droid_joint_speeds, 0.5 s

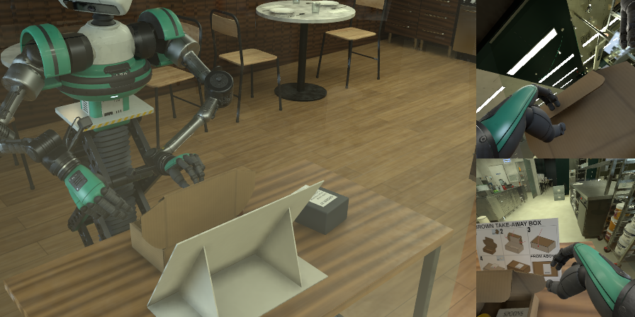R joints 41 48 -20 85 69 -56 37, 634 -293 239, 18 64 -75, 96 -26 1, 28, tips 15 26 125, 23 69 125, 6 68 125, -10 40 66, -21 39 60. L joints 71 11 -109 84 -37 -89 115, 585 -54 185, 91 1 -41, -41 -1 -91, 34, tips 15 -23 124, 24 -72 124, 6 -71 123, -10 -40 64, -21 -39 57. Torso joints 280. Base. Camera 1618 -772 888, -69 57 -44, 64 77 0

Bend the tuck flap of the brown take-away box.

[0.00, 0.00, 0.00, 0.00, 0.00, 0.00, 0.00, 0.71, 0.000, 0.000, 0.000, 0.000, 0.000, 0.000, 0.000, 0.000, 0.000, 0.000, 0.000, 0.000, 0.000, 0.000, 0.000, 0.13, 0.11, 0.06, 0.33, 0.13, -0.08, -0.18, 0.69, 0.000, -0.003, -0.001, 0.000, 0.002, 0.000, 0.000, 0.002, 0.001, 0.000, 0.001, 0.002, -0.001, 0.000, 0.003, 0.002, 0.000, 0.000, 0.000]
